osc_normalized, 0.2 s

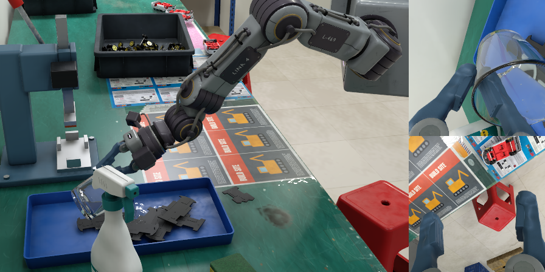R 447 -211 361, 0 0 -100, 0 -100 0, 72. L 535 474 134, 78 41 -47, -42 -23 -88, 2. Base. Camera 198 1383 713, 14 -88 -46, -98 -17 3

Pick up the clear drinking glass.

[0.000, 0.000, 0.000, 0.000, 0.000, 0.000, -1.00, -0.026, -0.012, -0.017, 0.064, -0.123, 0.000, 1.00, 0.000, 0.000, 0.000]
